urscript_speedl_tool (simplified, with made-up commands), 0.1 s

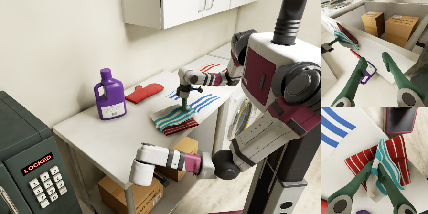R 117 663 1019, -1 100 -3, -23 -4 -97, 4. L -63 633 594, 2 62 78, -37 73 -57, 40. Camera 727, -1 54 84, 100 2 0

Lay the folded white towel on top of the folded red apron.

right: speedl(in_tool([-0.001, 0.003, 0.018, 0.09, -0.01, -0.02]), a=5)
right: rq_move(255)
left: speedl(in_tool([0.000, 0.000, 0.000, 0.00, 0.00, 0.00]), a=5)
left: rq_move(153)
